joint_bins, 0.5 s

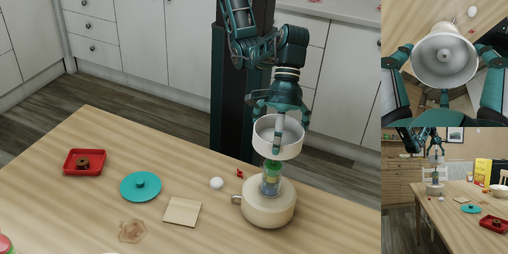R joints -54 35 97 -22 -97 -155, 407 383 311, 0 0 -100, -94 -33 0, 127, tips 0 -73 153, 61 35 153, -61 35 153. Torso joints 766. Camera 1231 670 1009, -64 -44 -63, -56 83 -1

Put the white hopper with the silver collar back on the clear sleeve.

128 124 125 128 134 131 192 128 128 128 128 128 128 127 127 128 128
